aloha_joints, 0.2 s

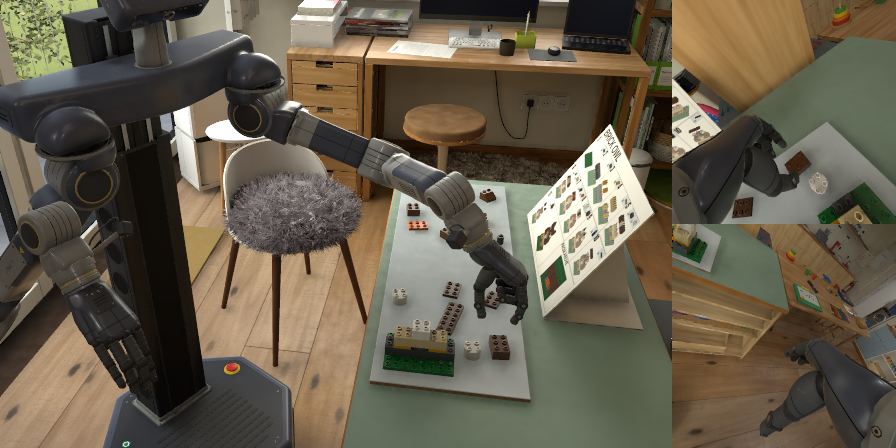R joints 99 47 -62 135 60 -100 11, 335 -329 895, 0 0 -100, 100 1 0, 96, tips 15 -12 123, 21 106 124, 4 106 125, -13 107 122, -28 104 102. L joints 24 72 -64 58 37 -72 55, 708 196 857, 6 -15 -99, -91 -40 0, 26, tips 15 -19 125, 15 -75 126, 6 -43 74, -10 -40 66, -21 -39 59. Torso joints 473. Base. Camera 1083 -692 1601, -56 65 -51, 76 65 0
[0.424, 1.257, -1.112, 1.019, 0.639, -1.249, 0.967, 0.27, 0.015, -0.019, 0.125, 0.015, -0.075, 0.126, 0.006, -0.043, 0.074, -0.010, -0.040, 0.066, -0.021, -0.039, 0.059, 1.729, 0.818, -1.090, 2.353, 1.043, -1.744, 0.186, 1.00, 0.015, -0.012, 0.123, 0.021, 0.106, 0.124, 0.004, 0.106, 0.125, -0.013, 0.107, 0.122, -0.028, 0.104, 0.102, 0.473, 0.000, 0.000, 0.000]

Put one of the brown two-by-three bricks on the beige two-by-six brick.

[0.381, 1.226, -1.129, 0.963, 0.531, -1.259, 1.172, 0.27, 0.015, -0.019, 0.125, 0.015, -0.075, 0.126, 0.006, -0.043, 0.074, -0.010, -0.040, 0.065, -0.021, -0.039, 0.060, 1.729, 0.819, -1.089, 2.353, 1.045, -1.745, 0.186, 1.00, 0.015, -0.012, 0.123, 0.021, 0.106, 0.124, 0.004, 0.106, 0.125, -0.013, 0.107, 0.122, -0.028, 0.104, 0.102, 0.472, 0.000, 0.000, 0.000]
